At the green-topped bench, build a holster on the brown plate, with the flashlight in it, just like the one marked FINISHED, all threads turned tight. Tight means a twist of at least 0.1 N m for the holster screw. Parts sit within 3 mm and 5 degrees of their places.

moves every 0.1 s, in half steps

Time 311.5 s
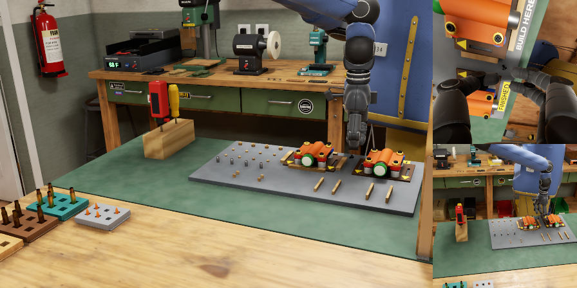C520 R587612555500600500533500595019t500478659i515520660m485520660e505480608

hold
R504510499
R505522497
R505530497
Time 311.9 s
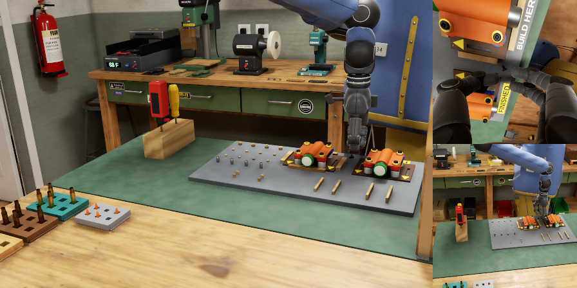C520 R587615555500600500533500594019t500478659i515520660m485520660e505482607

R504530499
R502524501
R502516501
hold
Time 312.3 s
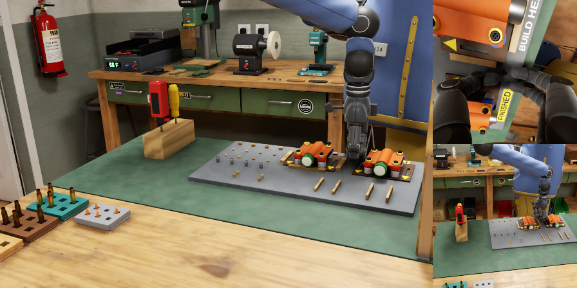C520 R587621555500600501533499594019t500478659i515520660m485520660e504487604

hold
R503498499
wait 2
R504498499
R505500497e500498500
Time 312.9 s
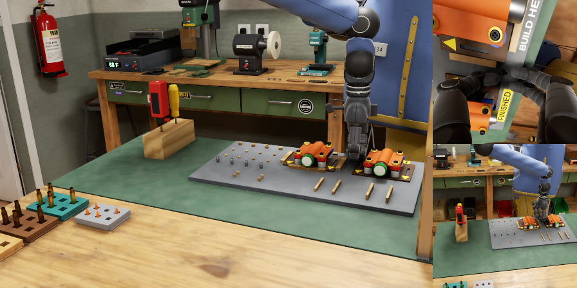C520 R588621555500600500533500594019t500478659i515520660m485520660e504487604

hold
hold
hold
Rt500505500i500495500m500495500
hold
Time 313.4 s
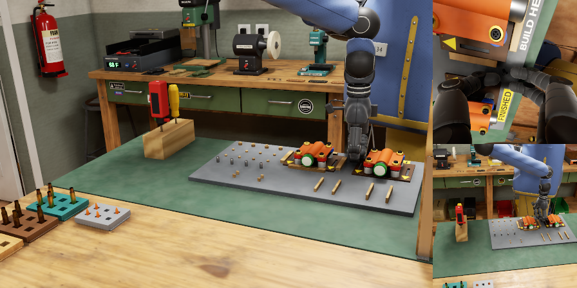C520 R588621555500600500533500594015t500481659i515518660m485518660e505487604

Rt500505500i500495500
Rt500504500i500495500m500495500
Rt500503500i500495500m500495500
Rt500504500i500495500m500495500
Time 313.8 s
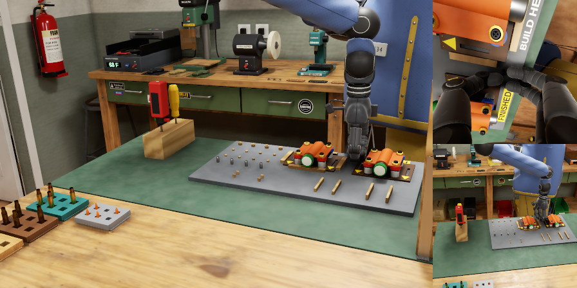C520 R588621555500600500533500594004t500485659i515512660m485512660e505487604

Rt500504500i500495500m500495500
Rt500499499i500499499m500498500
Rt500500498i500498498m500500499
hold
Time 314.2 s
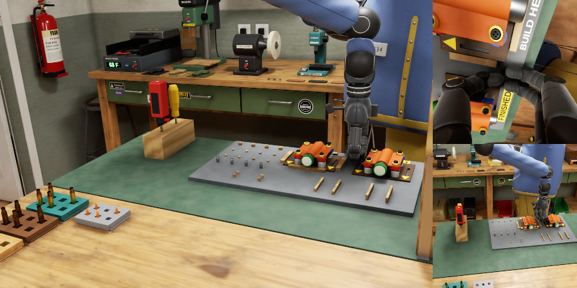C520 R588621555500600500533500594002t500486658i515510660m485509659e505487604

R502496501t500503499i500498499m500500499
R502492501m500499500
R504486499t500502500
R504482499
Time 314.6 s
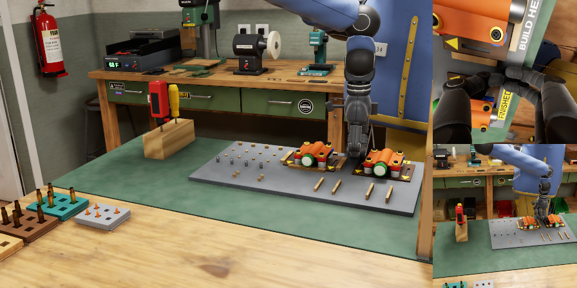C520 R588619555500600500533500594000t500487658i515510660m485509659e505486604

R502478501
R502476501
R503480499
R504488499
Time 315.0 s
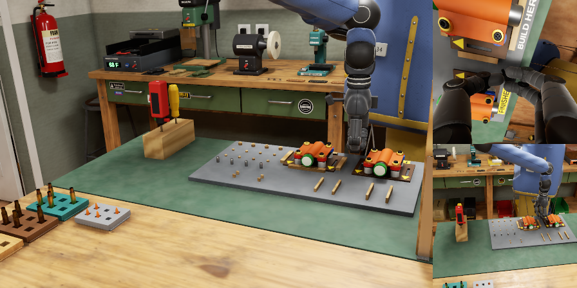C520 R588615555500600500533500594000t500487658i515510660m485509659e505483606

hold
hold
hold
R500480500
R495462496498502499500
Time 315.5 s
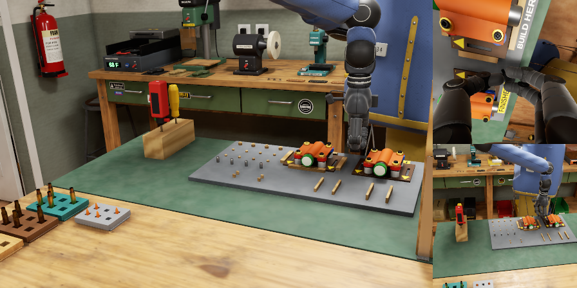C520 R587613555500600501533500594000t500487658i515510660m485509659e505481607

R470454482498506499500e489472541
R439458468500508500500
R417470457500510500500
R408486452500512500500
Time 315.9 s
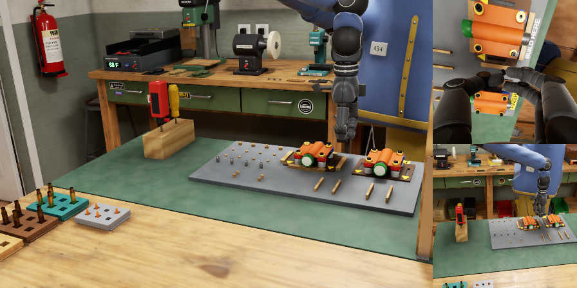C520 R575605549501600500538500592000t500487658i515510660m485509659e501477617

R406494451501514503500e481508527
R406500451501516503500e485508520
R409502450499516502500e484514516
R409508450497514501500e484518512
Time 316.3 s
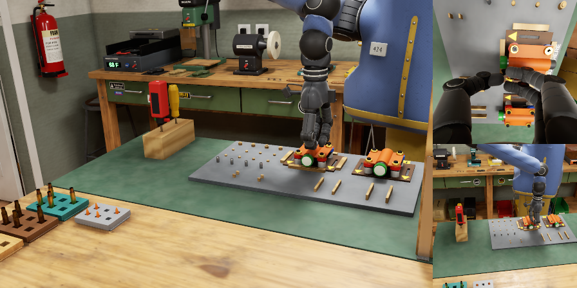C520 R554605538501600501549499587000t500487658i515510660m485509659e498480622

R410520452497514503500
R415532456499514504500
R436546465499510502500
R458556474499506502500
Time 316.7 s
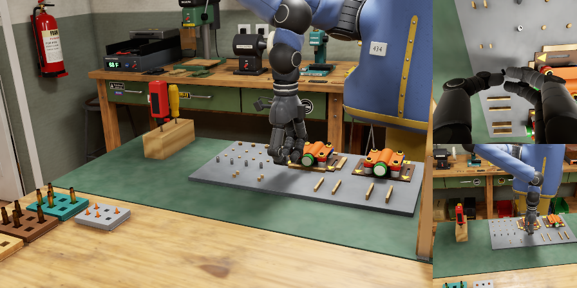C520 R536612528501600500557499582000t500487658i515510660m485509659e495486621

R481550488499504504500
R499536497e497522491
R506516500
hold
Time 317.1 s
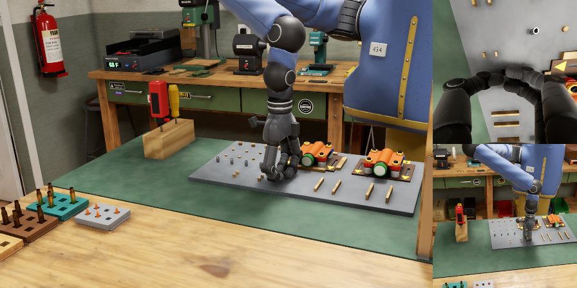C520 R533621527500600500558500581000t500487658i515510660m485509659e494491618

R502498501
hold
hold
hold
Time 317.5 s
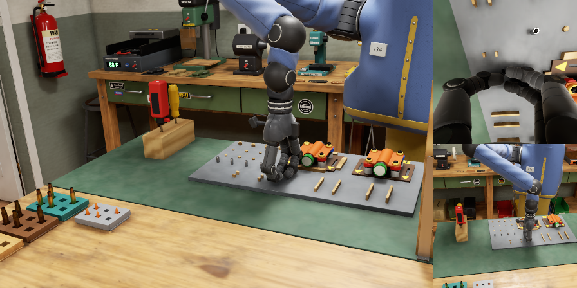C520 R533621527499600500558500581000t500487658i515510660m485509659e494491619

Rt500501500i500499500
Rt500500499i500499500
Rt500498500i500502500m500502500
Rt500497500i500503500m500503500
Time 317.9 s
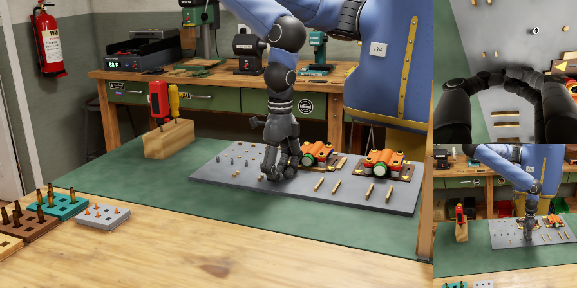C520 R533621527499600500558500581001t500486658i515511660m485509659e494491619

Rt500496500i500505500m500505500
Rt500493500i500508500m500509500
Rm500508501
Rm500506501
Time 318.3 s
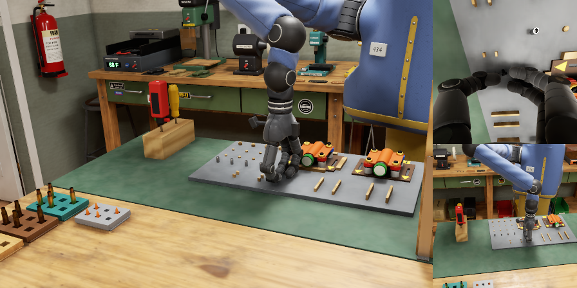C520 R533621527499600500558500581015t500480658i515518660m485517659e494491619

Rm500503501
hold
R503492499500508500500m500501500
R503480499500524500500
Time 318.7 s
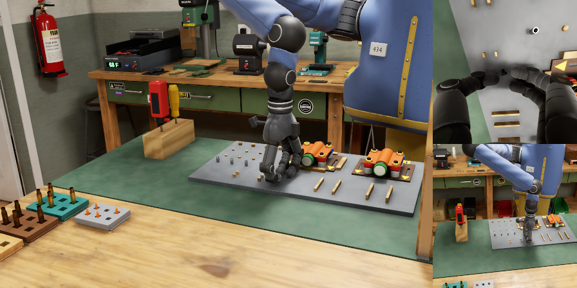C520 R533620527500600500560500580019t500478658i515520660m485519660e494491619

R503474499500542500500
R503478499500558500500
R502484501500566500500e492512504
R502488501500570500500e492512504
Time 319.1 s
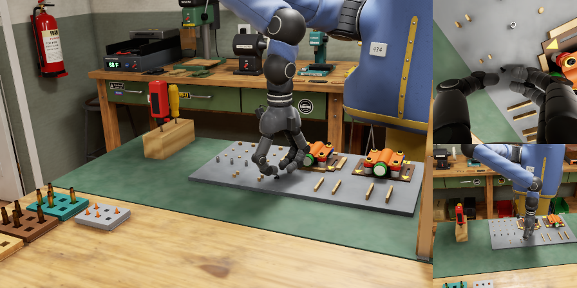C520 R533616527500600500584500555019t500478658i515520660m485520660e492492620

R504488499500570500500e493514502
R504488501501570498500e499500502
R502486501500570500500e506482502
R502486501500570500500e504490501
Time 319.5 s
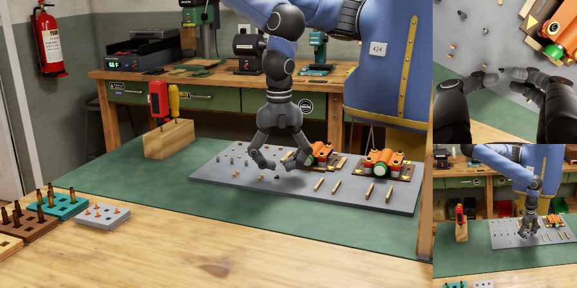C520 R532614527500600500600500497019t500478658i515520660m485520660e493491621

R504488501500570500500
R504488501500570500500e492514504
R503488503501570498500e506484502
R503488505501570498500e505482504
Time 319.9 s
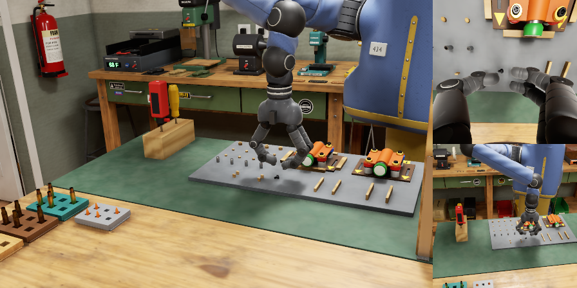C520 R533612527500600500584500446019t500478658i515520660m485520660e493490622

R505492504500570500500e496504505
R505504506500570500500
R503506505500554500500
R501502503500524500500
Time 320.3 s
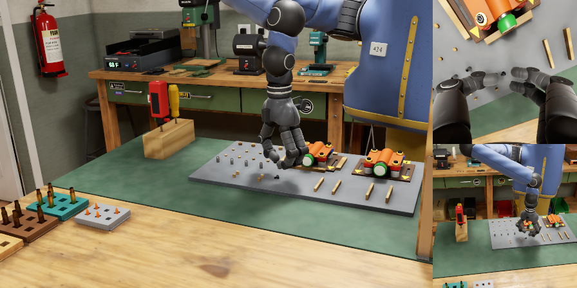C520 R533612528500600500548500413019t500478658i515520660m485520660e491492623

hold
R504498499
hold
R503504499500510500500
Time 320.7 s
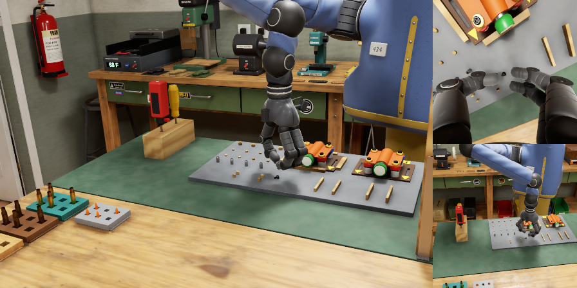C520 R533612528500600500547500412019t500478658i515520660m485520660e491492623

R503518497502528501500e509494486
R503528497501534503500e512488483
R503528497499526502500e504506489
R503526499500514500500e495520494
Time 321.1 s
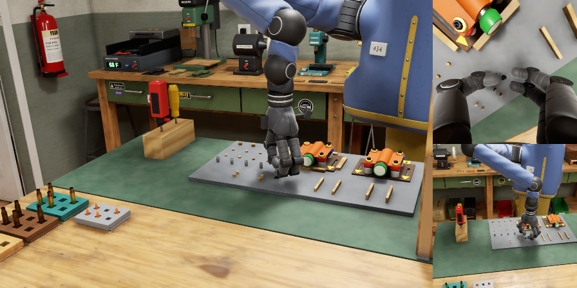C520 R533617528500600501528501404019t500478658i515520660m485520660e493492620

R502520501
R502510501
R504502501
hold
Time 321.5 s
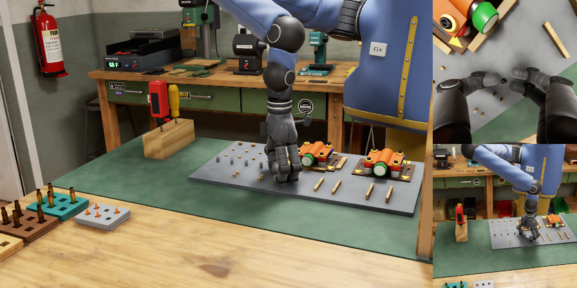C520 R533621528500600501526501403019t500478658i515520660m485520660e492494619

hold
R503498499
Rt500505500i500495500m500495500
hold
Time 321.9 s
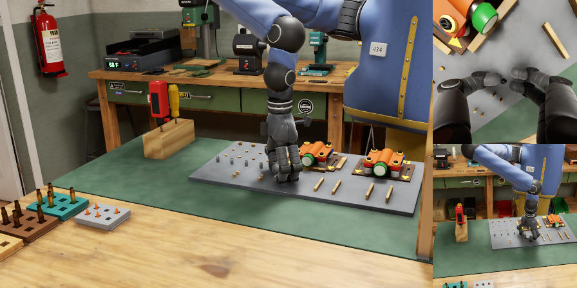C520 R533621528500600501526501403015t500481658i515518660m485518660e492494619

Rt500505500i500495500m500495500
Rt500503500i500495500m500495500
Rt500503500i500495500m500495500
Rt500503500i500495500m500495500
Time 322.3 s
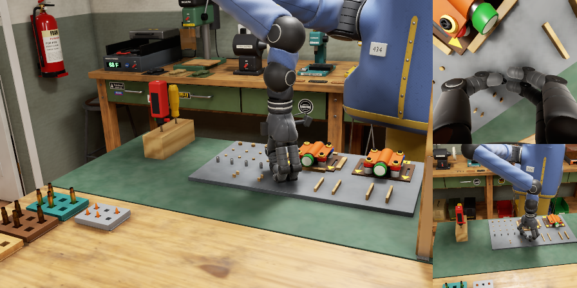C520 R533621528500600501526501403004t500485658i515512660m485512660e492494619

Rt500504500i500495500m500495500
Rt500504500i500495500m500495500
Rt500500499i500500499m500499499
Rt500500499i500500499m500499498
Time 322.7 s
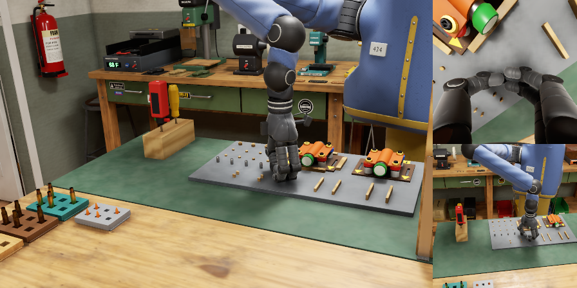C520 R533621528500600501526501403000t500487659i515508660m485510661e492494619

R502496501
R502490501t500503499i500498500m500497499
R503486499
R504482499
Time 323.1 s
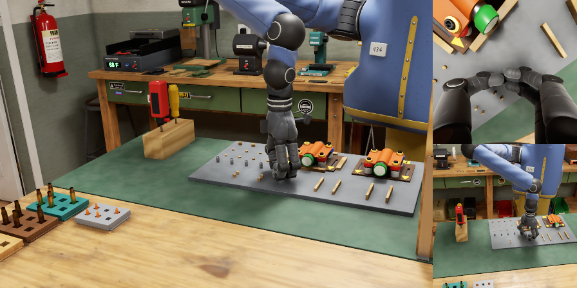C520 R533619528500600501526501403000t500487659i515507660m485510660e492493620

R504478499
R502474501
R502480501
hold
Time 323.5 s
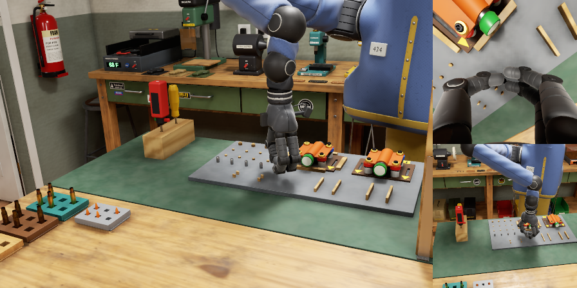C520 R533615528500600501526501403000t500487659i515507659m485510661e493491621

R503496499
hold
hold
R504480501
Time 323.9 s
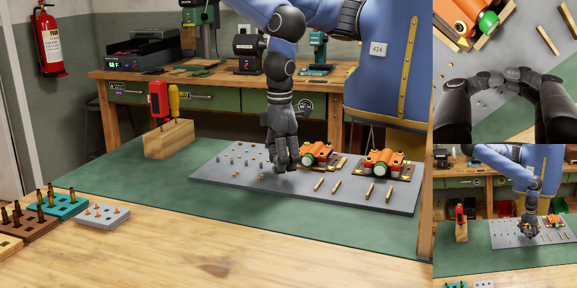C520 R533614528500600501526501403000t500487659i515507659m485510661e493491621

R506458502e505476510
R510438509e507464519
R518428523500502500500e504462528
R535434543e499466537
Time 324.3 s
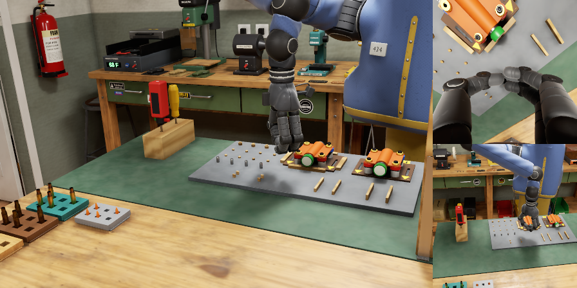C520 R535601532500600500525500403000t500487659i515507659m485510661e494483625

R548450559500502500500e508450542
R555468572e513442544
R560478576503504499500e504462541
R560488576e494484538
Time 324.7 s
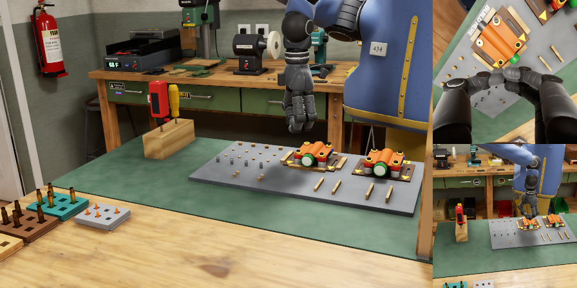C520 R547595548499600500523500403000t500487659i515507659m485510661e496472635

R555494572501502498500e491494535
R547498563e490498530
R541498551501502496500
R524500531497508482500
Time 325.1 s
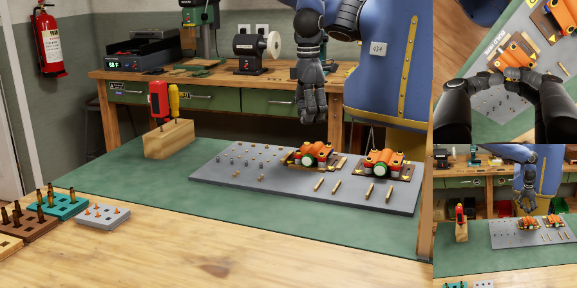C520 R557594560502600499521499402000t500487659i515506659m485510661e494471641

R508500515491514470500e435578591
R498502508486518464500e429596610
R498504508484518464500
R502502507482518463500
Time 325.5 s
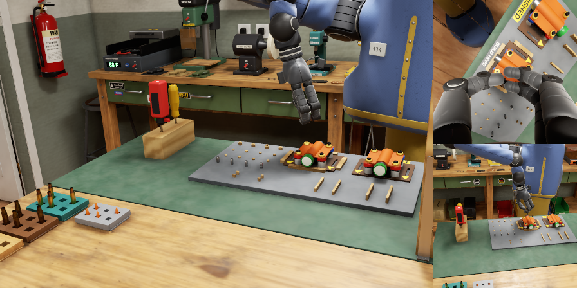C520 R557595562527595487506485401000t500487659i515506659m485510661e482488662

R505504506480516464500
R503506505477516467500
R500508506476518469500
R500510506474518469500e488596624
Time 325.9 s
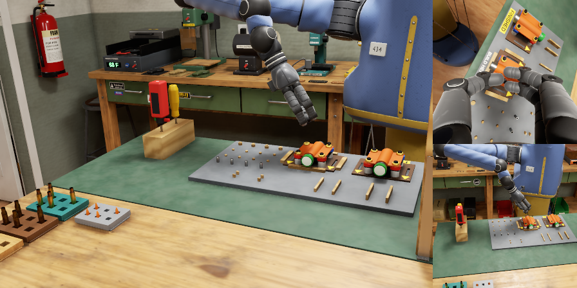C520 R557596563545583467488469406000t500487659i515506659m485510661e475508687

R502510507472518470500e495596627
R502512507471518472500e503598623
R502514507471518474500e511594617
R503516505467518477500e519590611
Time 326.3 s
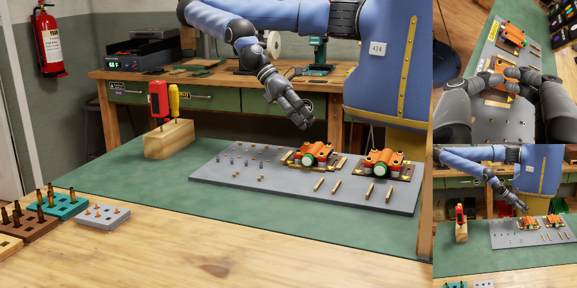C520 R558599564554563445468455417000t500487659i515506659m485510661e475527711

R503516505465518478500e527588605
R503518505465518478500e528584595
R503520505466516481500
R503526503478510489500
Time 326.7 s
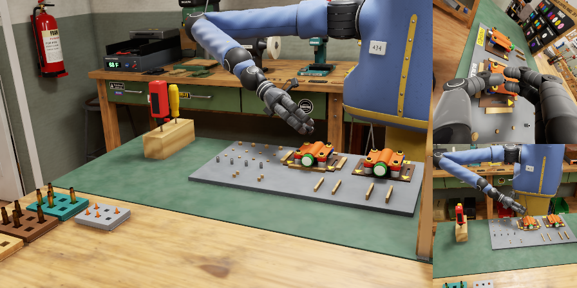C520 R558602565554540426452443433000t500487659i515506659m485510661e480543729

R502532501
R503522499
hold
hold
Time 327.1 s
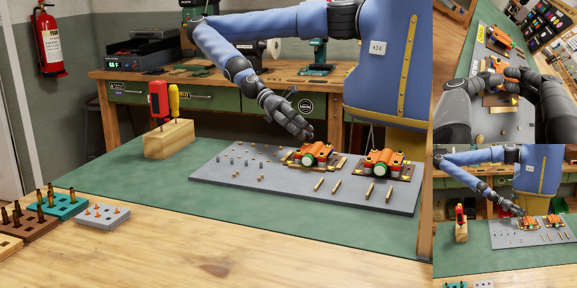C520 R558606564554539425451442435000t500487659i515506659m485510661e481548731

hold
R502502501497502501500
R503506499
R504508499500500500500
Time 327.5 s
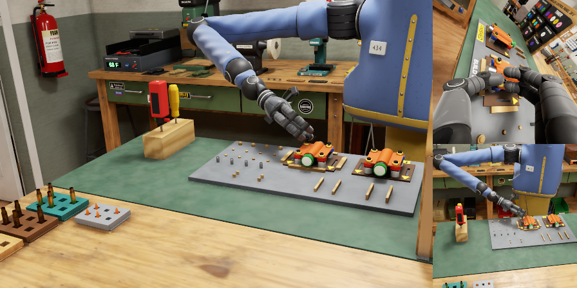C520 R558607565553538424451441436000t500487659i515506659m485510661e481548731

R503506499
R502504501m500496498
hold
hold
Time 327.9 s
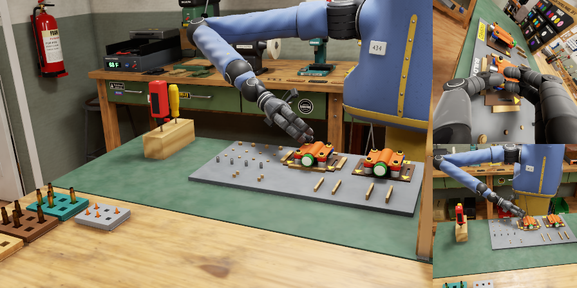C520 R558608565553538424451442436000t500487659i515506659m485510661e481549731

hold
hold
R503498499
hold
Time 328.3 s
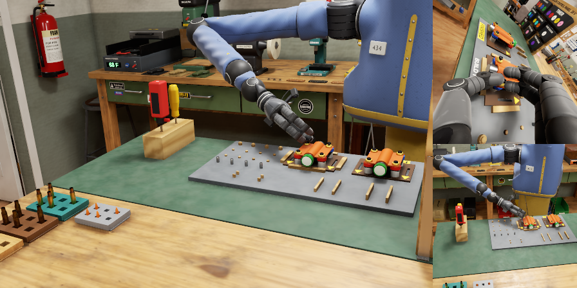C520 R558608565553538425451442436000t500487659i515506659m485510660e481549731

hold
hold
R503498499
hold
R501498498
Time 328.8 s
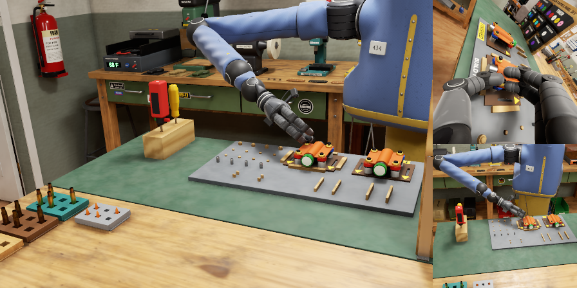C520 R558608564553538425451442436000t500487659i515506659m485510660e481549731

hold
R503498499
Rt500501499
hold
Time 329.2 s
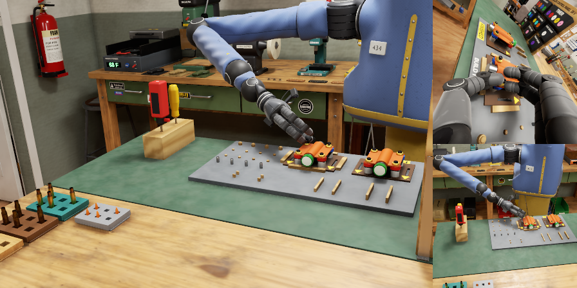C520 R557608564553538424451442436000t500487659i515506659m485510660e481549731

hold
hold
hold
R502500501
hold
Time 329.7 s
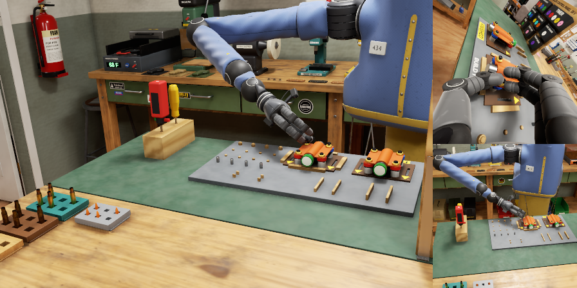C520 R557609564553538425451442436000t500486659i515506659m485509660e481549731

hold
R504498501
hold
R504500501
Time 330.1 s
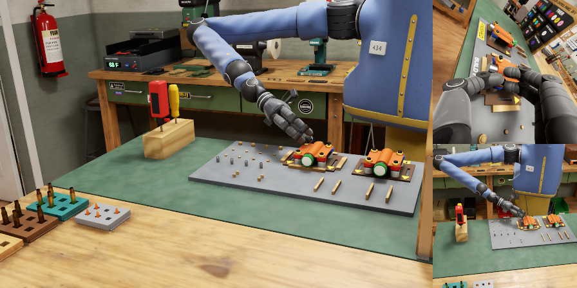C520 R557609564553538424451441436000t500486659i515506659m485509660e481549731

hold
hold
R504500501t500501500m500497499
Rm500499500
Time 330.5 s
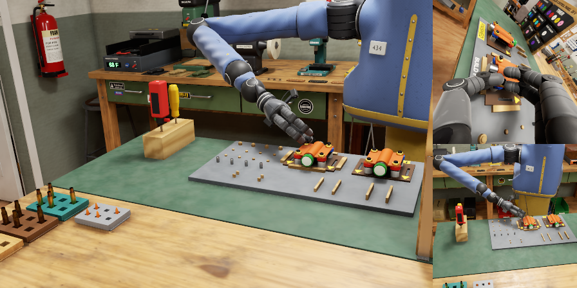C520 R557609565553538424451441436000t500487659i515506659m485510661e481549731

Rt500499500i500501500m500501500
Rt500497500i500503500m500502500
Rt500495500i500504500m500503499
Rt500494500i500505500m500504499
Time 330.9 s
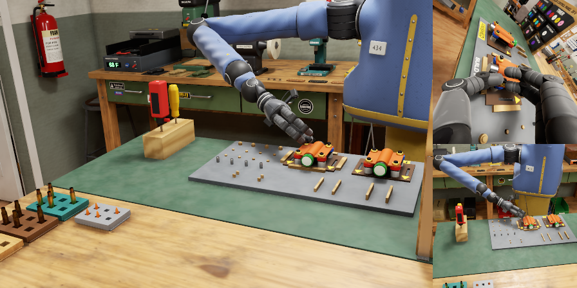C520 R558609565553538425451442436003t500485658i515509659m485512661e481549731

Rt500492501i500509500m500507499
Rt500496500m500505500
Rt500499500
Rt500502500i500502501
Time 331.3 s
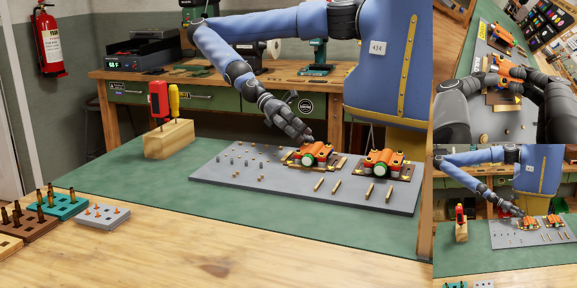C520 R558609565553538425451442436016t500479659i515517659m485518660e481549731

R502496501
R501492504
R497490510
R494488511
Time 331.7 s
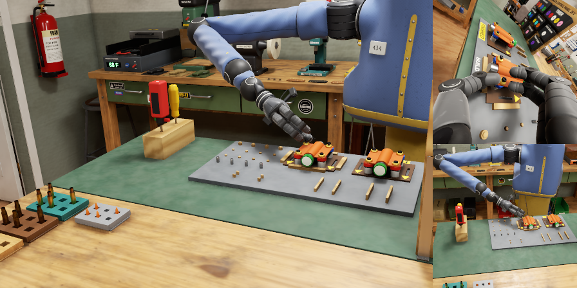C520 R557608566553538424451442436015t500481659i515518660m485518660e482549733

R494488511
R498492506
R501496503
hold
hold
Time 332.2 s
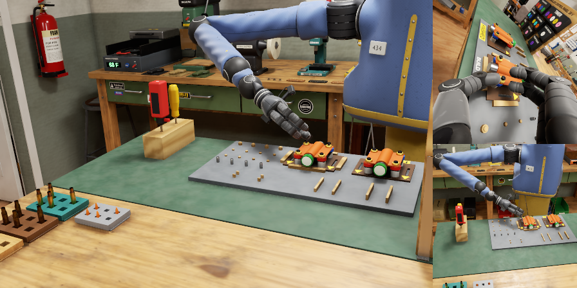C520 R556607567553538424451442436015t500481659i515518660m485518660e483548735

R503482499505496504500
R503468497514492509500e490460484
R504468495525486514500e479440453
R502476492532480519500e474430424
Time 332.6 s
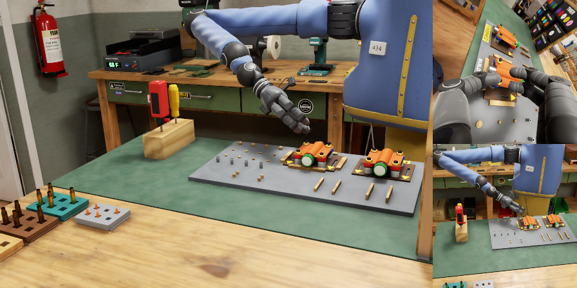C520 R556602567555551435460447425015t500481659i515517660m485518660e480540729

R501478492536478524500e472420405
R501478492536478526500e475412395
R504480493533478527500e481412389
R504480493532478531500e490402379
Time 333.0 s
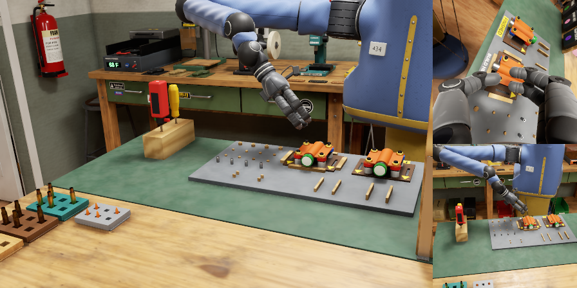C520 R555599567552575459483462409015t500481659i515517660m485518660e475523708

R504482493531478535500
R504484493528478536500
R505486491526476538500
R507488492523476539500
